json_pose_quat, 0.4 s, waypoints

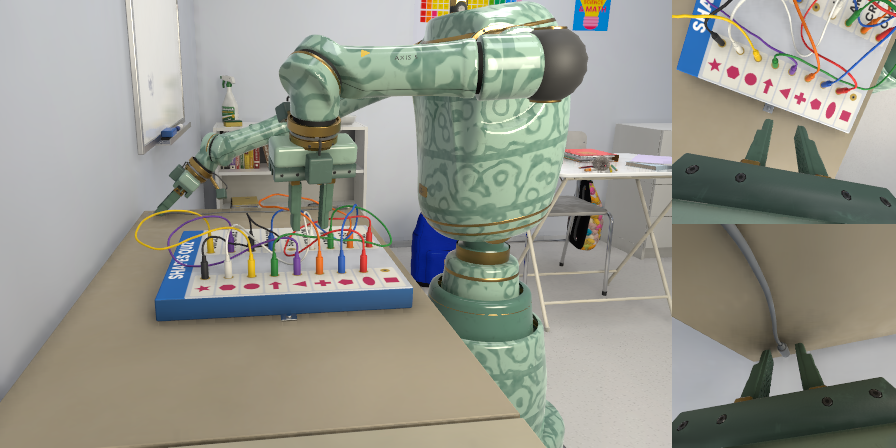R 772 -219 18, 70 1 -71, -2 100 0, 30. L 467 453 155, 2 -26 -97, -99 -13 2, 30. Base. Camera 548 1228 359, -15 -95 -26, -99 15 1
{"right": {"position": [0.772, -0.219, 0.018], "rotation": [0.378, -0.008, 0.926, 0.003], "gripper": 0.030}, "left": {"position": [0.467, 0.453, 0.155], "rotation": [0.091, 0.747, -0.652, 0.093], "gripper": 0.030}, "base": [0.000, 0.000, 0.000]}

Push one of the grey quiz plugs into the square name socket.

{"right": {"position": [0.771, -0.218, 0.013], "rotation": [0.379, -0.008, 0.925, 0.003]}}
